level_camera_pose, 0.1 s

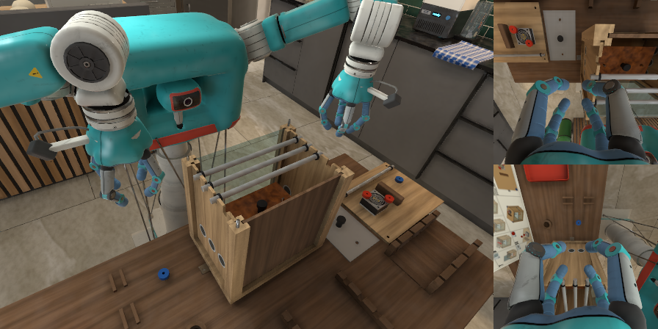R -162 333 310, -1 100 0, 20 1 98, 43, tips 0 -28 123, 28 0 123, 0 28 123, -28 0 123. L 232 334 525, -1 100 0, -20 0 -98, 31, tips 0 22 123, 22 0 123, 0 -22 123, -22 0 123. Base. Camera 650, 5 66 75, 100 -7 0
R460583327499600500520501598043t500500500i500500500m500500500r500500500 L558584381499600500480500402031t500500500i500500500m500500500r500500500 B500500500

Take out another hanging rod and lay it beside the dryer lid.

Ri499500500m500499500 L547583374499600500480499402031r500500499
